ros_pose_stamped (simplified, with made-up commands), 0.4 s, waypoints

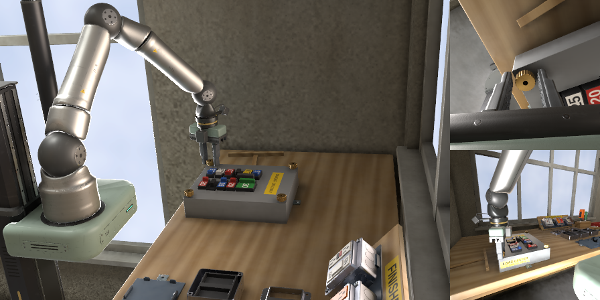R 300 399 76, 0 0 -100, 95 -31 0, 33. Camera 779 -1079 703, -26 90 -36, 97 25 -7
pose: {position: {x: 0.2996, y: 0.3994, z: 0.0764}, orientation: {x: -0.811, y: -0.585, z: -0.002, w: 0.000}}
gripper: {position: 0.0331}

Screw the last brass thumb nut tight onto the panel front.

pose: {position: {x: 0.2995, y: 0.3990, z: 0.0770}, orientation: {x: -0.762, y: -0.648, z: -0.001, w: -0.001}}
